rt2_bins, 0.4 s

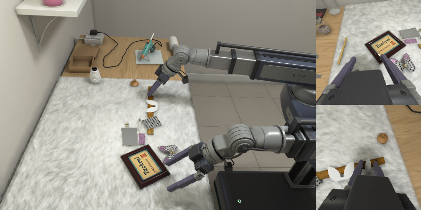R 682 -300 20, 46 -16 -87, -33 -95 0, 32. L 630 170 59, 71 0 -71, 0 -100 0, 80. Camera 722 619 717, -6 -76 -65, -100 3 6

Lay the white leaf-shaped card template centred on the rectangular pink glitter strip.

0 128 128 126 129 133 128 154 128 128 128 128 128 128 0
